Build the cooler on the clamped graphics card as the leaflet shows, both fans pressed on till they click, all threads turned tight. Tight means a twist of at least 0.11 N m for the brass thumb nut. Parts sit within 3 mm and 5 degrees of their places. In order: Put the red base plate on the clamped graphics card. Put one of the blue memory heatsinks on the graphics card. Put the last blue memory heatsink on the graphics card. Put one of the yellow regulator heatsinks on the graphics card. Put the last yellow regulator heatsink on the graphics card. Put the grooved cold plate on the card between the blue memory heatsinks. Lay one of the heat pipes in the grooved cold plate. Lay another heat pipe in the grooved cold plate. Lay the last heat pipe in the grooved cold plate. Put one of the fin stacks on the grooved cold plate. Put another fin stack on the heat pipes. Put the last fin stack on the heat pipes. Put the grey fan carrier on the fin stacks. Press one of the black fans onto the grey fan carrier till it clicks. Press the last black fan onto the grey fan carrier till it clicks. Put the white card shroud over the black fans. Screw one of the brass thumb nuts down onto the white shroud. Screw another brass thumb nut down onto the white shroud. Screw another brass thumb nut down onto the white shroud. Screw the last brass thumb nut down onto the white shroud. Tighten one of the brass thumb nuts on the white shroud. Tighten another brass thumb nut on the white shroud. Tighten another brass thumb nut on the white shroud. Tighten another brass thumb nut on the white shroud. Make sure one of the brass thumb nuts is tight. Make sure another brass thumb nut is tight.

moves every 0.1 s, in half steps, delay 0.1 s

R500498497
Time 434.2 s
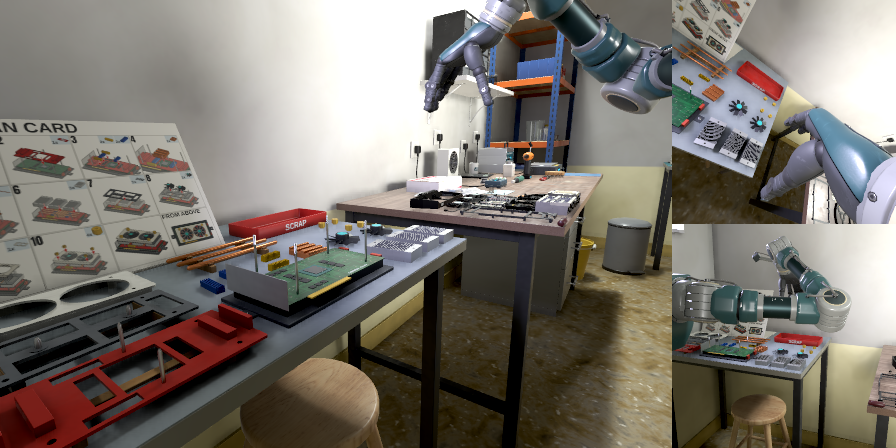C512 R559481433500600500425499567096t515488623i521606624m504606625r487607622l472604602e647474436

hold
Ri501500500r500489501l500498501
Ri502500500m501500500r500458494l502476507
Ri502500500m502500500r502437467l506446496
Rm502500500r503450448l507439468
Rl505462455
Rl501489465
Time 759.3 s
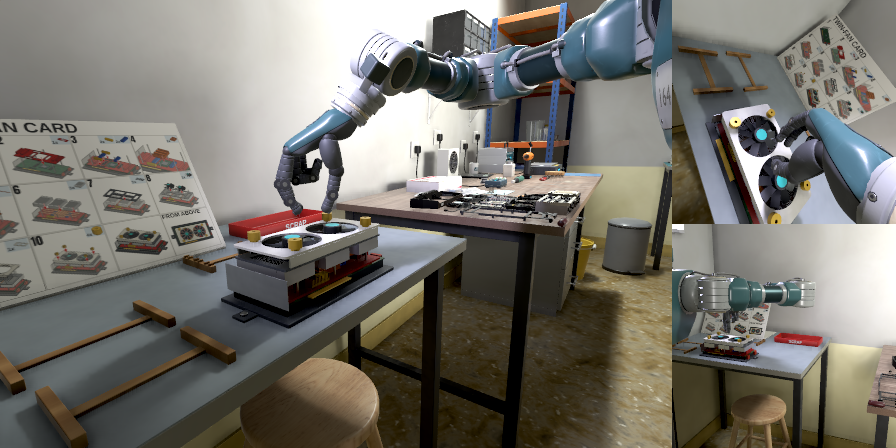C512 R493520383499600500400499495027t515526624i524568626m506568625r490540566l478539560e578471443

R530498513502460499500
R530498511500460500500
R530500513500460500500
R530500513500460500500
R532502512500460500500
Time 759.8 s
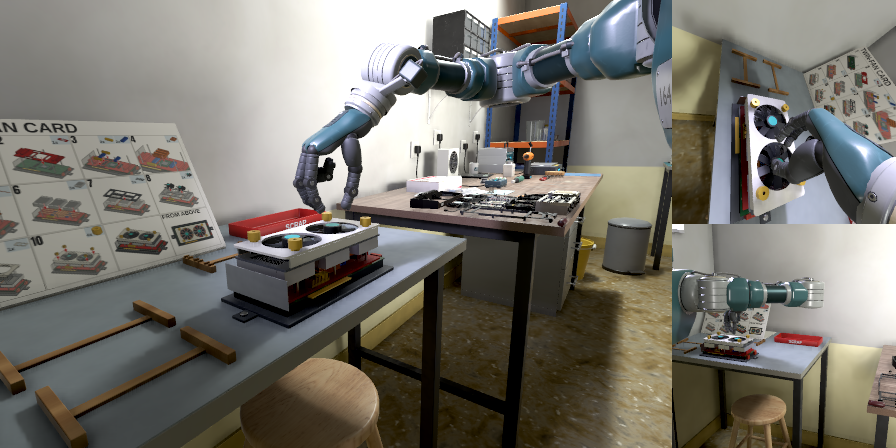C512 R500520387499600500408499461027t515526624i524568626m506568625r490540566l478539560e590471446

R530502511500460500500
R530504511500460500500
R528508510500460500500
R528512510502458499500
R525514510502458499500
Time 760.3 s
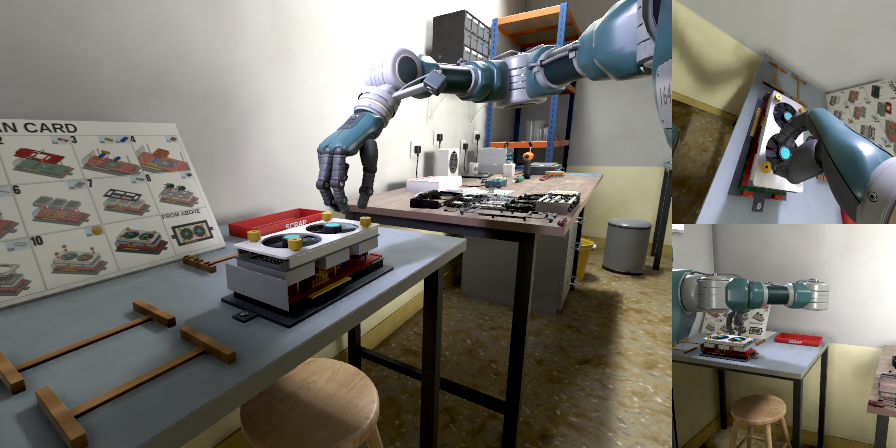C512 R508522390499600500426499432027t515526624i524568626m506568625r490540566l478539560e596472446

R524518509500462500500
R518522505500466500500
R511520504500472500500e490506498
R504514499502478499500e489504499
R500508497502488499500e489500499
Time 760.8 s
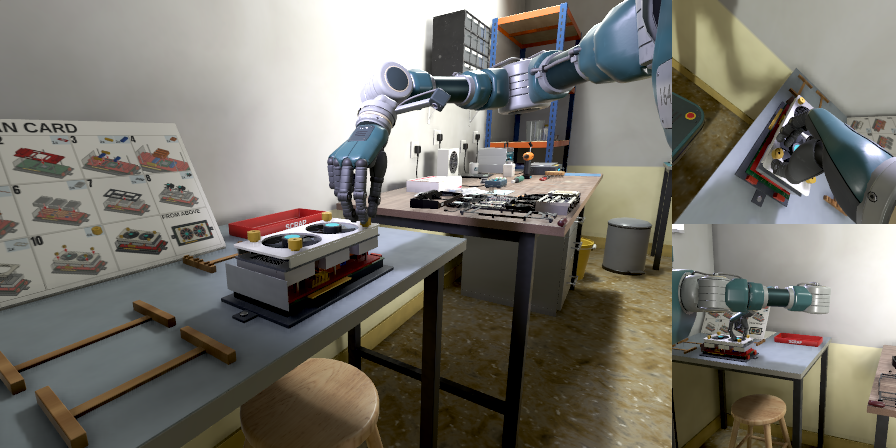C512 R512526392499600500449500414027t515526624i524568626m506568625r490540566l478539560e596474446

R500504497500494500500
hold
hold
hold
R502498499t500502500i500497500m500498500
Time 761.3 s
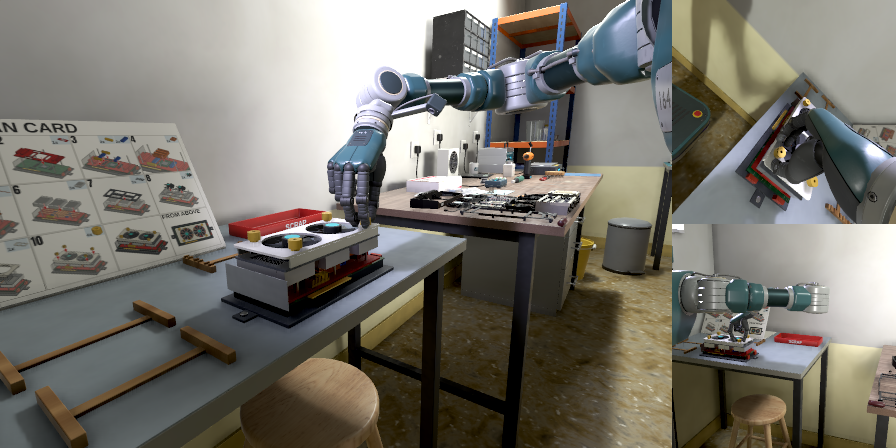C512 R512527392499600500453500412027t515526624i524568626m506568625r490540566l478539560e595474446

Rt500505500i500494500m500495500
Ri500494500m500495500
Rt500505500i500494500m500495500
Rt500504500i500494500m500495500
R500500497500504500500t500504500m500495500
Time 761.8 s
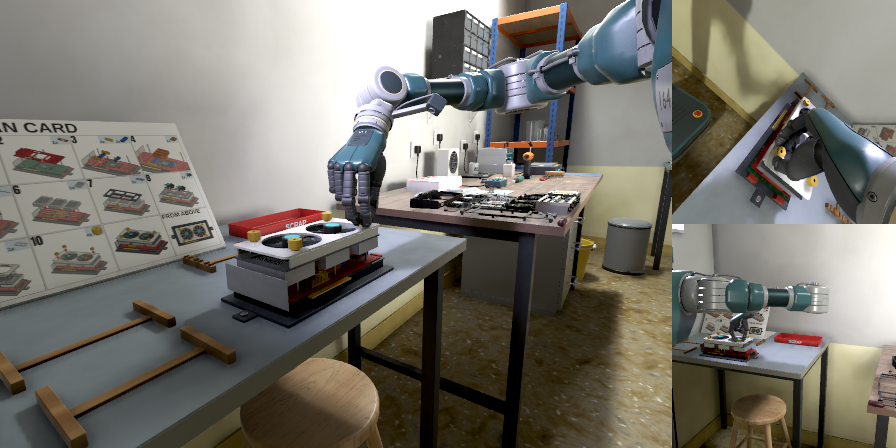C512 R512527393500600500453500412014t515531625i524559626m506561625r490540566l478539560e595474446

R500500497500524500500t500501500i500499500m500499500
R500500497500548500500t501512496i499495497m500496497r500500499l501500499
R503500497500568500500t502523491i498490495m499491495r500500497l501500497
R502498496500576500500t503528487i497487494m499487493
R499496496501556502500t504526489i497487495m499488494r500500497l501500497
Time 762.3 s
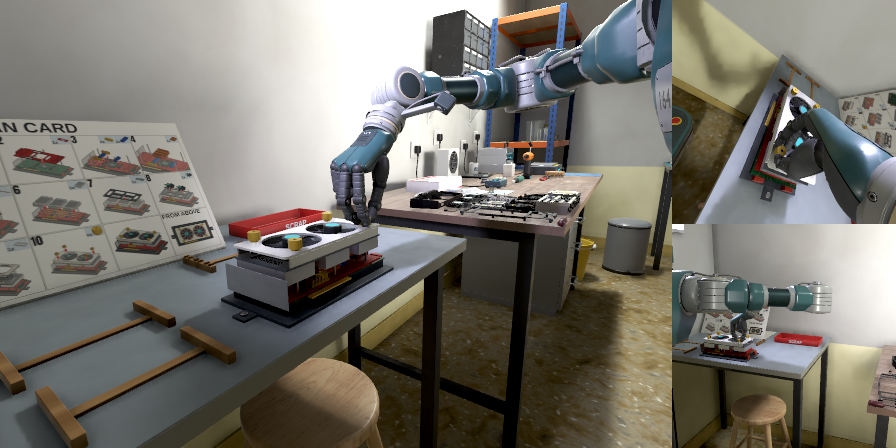C512 R512527393500600500422500438007t513535623i524556624m506559624r490540563l479539557e602473447

Rt506519493i498490497m500490496r500500497l500500498
R497496497t508519493i498491497l500500498
Rt509523491i498491496m500489495r500500497l500500498
Rt509526489i497489495m499487494l500501498
R499498498500512500500t509527488r500501497l500501498
R499498498500538500500l500501498
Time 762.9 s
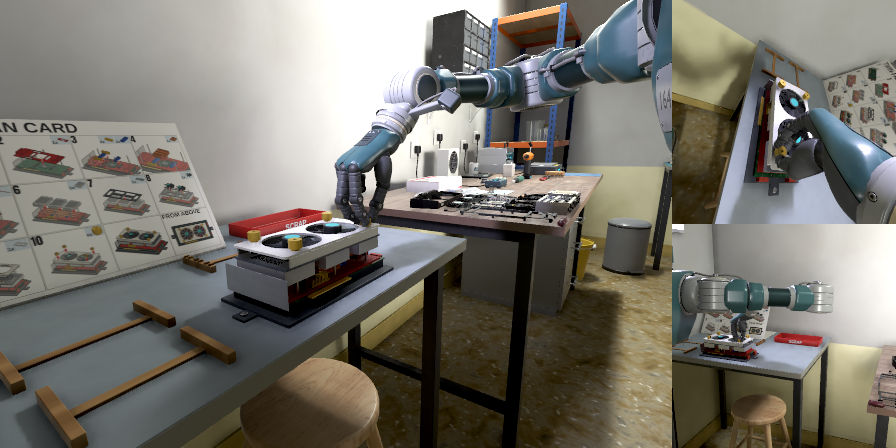C512 R512527392499600500415500447007t511535623i524555624m506559625r490540559l479540554e603473447

R499498498500550500500t510527488r500501498l500501498
R499496498500534500500
hold
Rt511527488m500487493r499501499
hold
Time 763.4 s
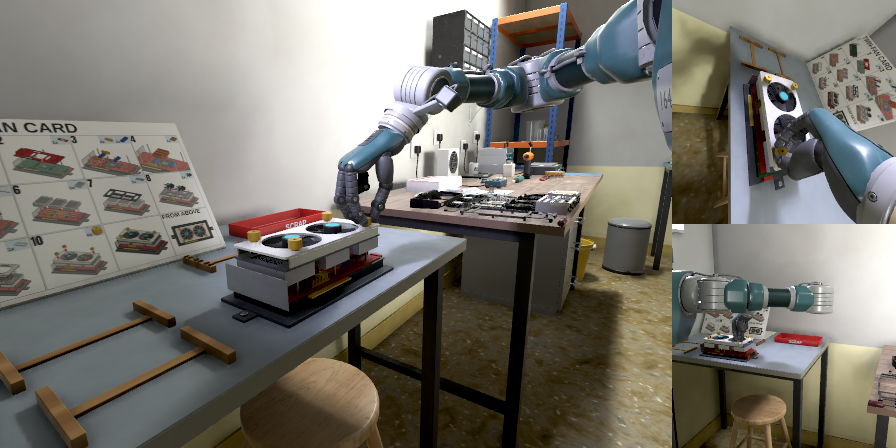C512 R512527392499600500405499469007t511535623i523555624m506559625r490541557l478541551e603473447

R499498498500504500500
R499498498500526500500t511527488i497488495r500502499
R499498498500548500500e490498501
R499496498501542502500
R499496498501522502500
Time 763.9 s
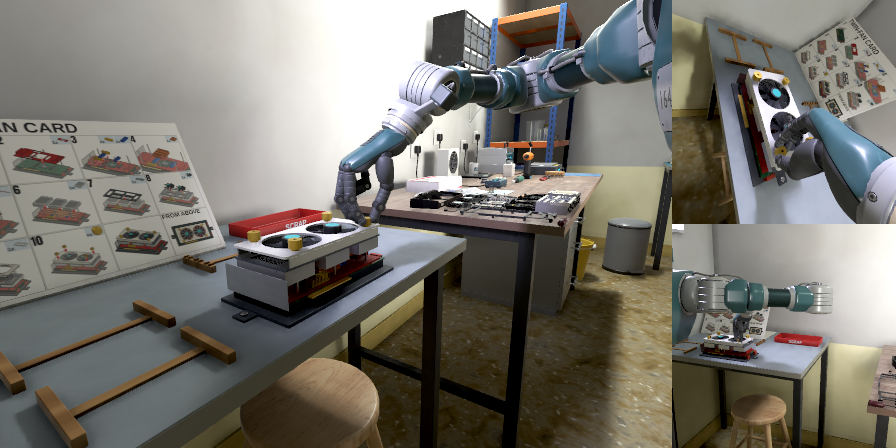C512 R512527392499600500400499491007t512535623i523556625m506559625r490543556l478541551e601473447

Rt512527488m499486493
hold
hold
R497498500502526499500
R497498500500550500500t513527488
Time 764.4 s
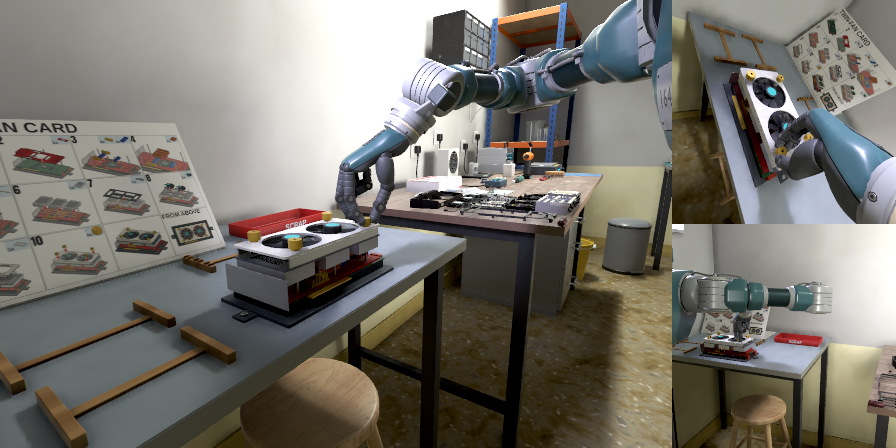C512 R512527392499600500400499498007t512535623i523556625m506559625r490543556l478541551e600474447

R497498500500544500500
hold
R500496500
hold
hold
Rt507515495i499493498m500493497
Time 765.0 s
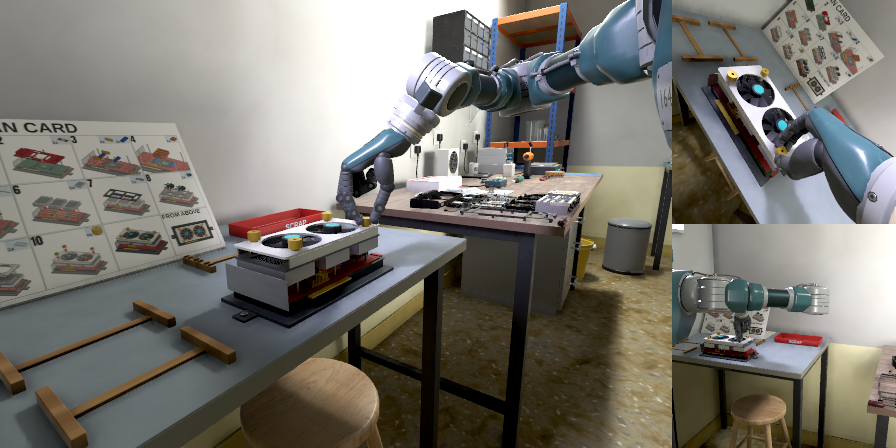C512 R512527392499600500401499517008t513535624i523556625m506559625r490543556l478541551e596475446

Rt499500500i500499500m500499500
Rt500499500i500501500m500501500
Rt500499500i499502500m500501500
Rt501499499i499502499m500502499
Rt501498500i500502500m500503500
Rt502493500i500509500m500508500r500498504l500499502
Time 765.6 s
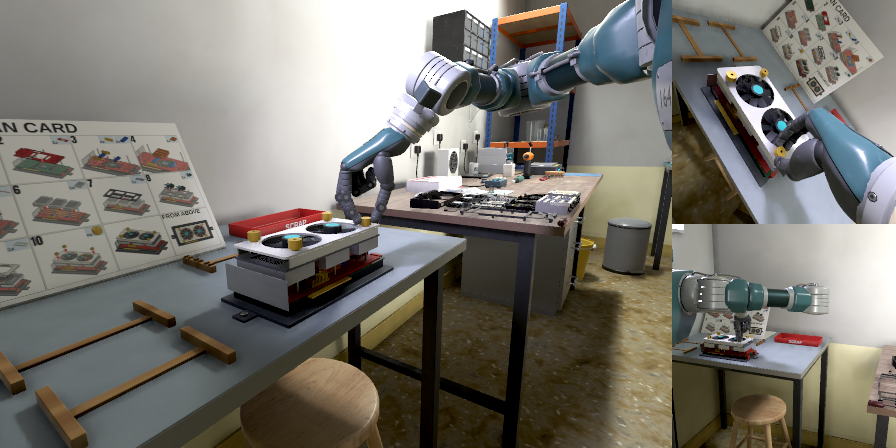C512 R512527392499600500402499517014t513531624i523559625m506561625r490543556l478541551e596475446

R500500497i500510500m500506501l501498505
Rt501496500i500507500r500498507l500499504
Rt501499500i501502500r500500504
R502492496r500500504l500500502
R502480496500498500500r500500502
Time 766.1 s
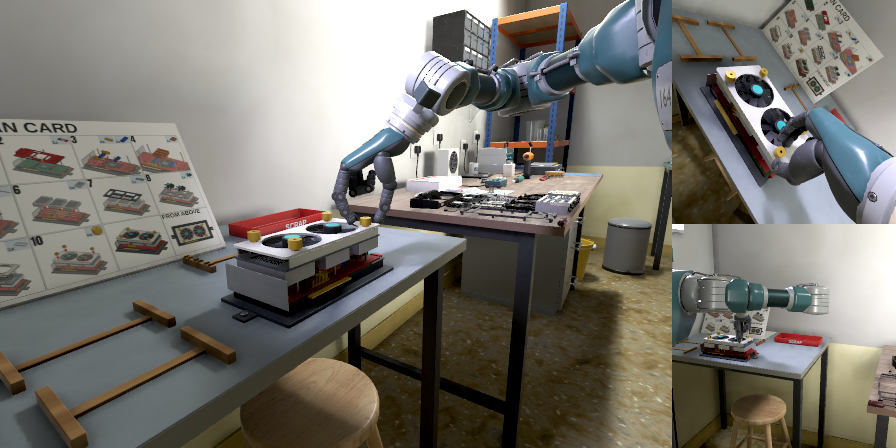C512 R512527392499600500402499518028t515525624i524568625m506567626r490541562l478540556e596475446

R498468494500490500500r500500502
R492464488500478500500r500500502l501500502
R485468476500468500500
R477474464500464500500r500499501
R472484458500460500500l500499501
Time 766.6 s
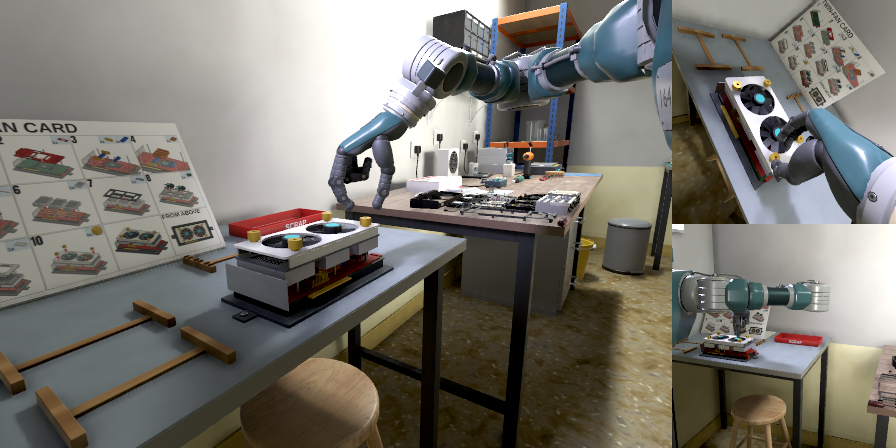C512 R510520390499600500400499502027t515525624i524568625m506567626r490541566l479540559e594472446

R469490458500460500500
R470496457500460500500e459490493
R469498455500460500500e455494491
R469500455500460500500e454496490
R469502458500460500500
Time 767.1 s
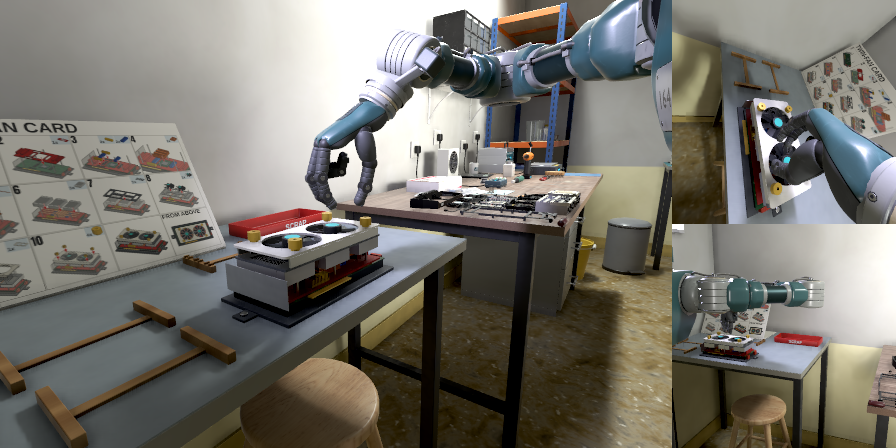C512 R502518379499600500405499467027t515525624i524568625m506567626r490540566l478539559e583470445

R469504458500460500500
R469504458500460500500
R470506457500460500500
R470508460500460500500
R470512460500460500500
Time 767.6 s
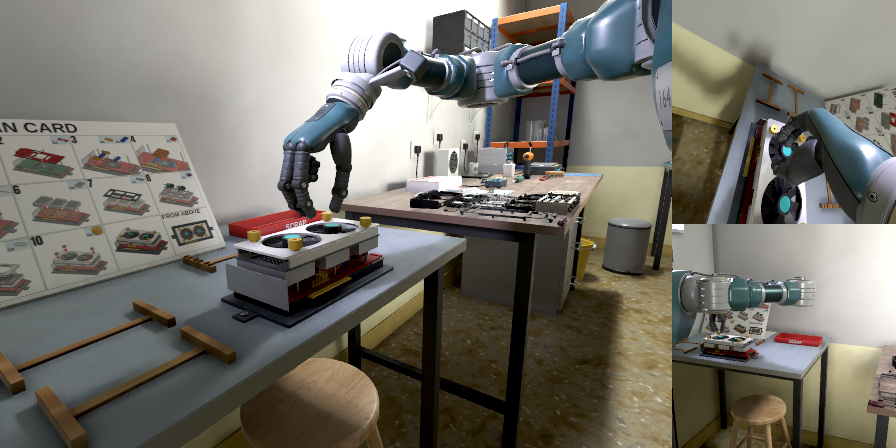C512 R494519369500600500422500437027t515525624i524568625m506567626r490540566l478539559e571472441

R471516461498460501500
R475522466498462501500
R482528473500466500500
R489526481500472500500
R496522490500480500500
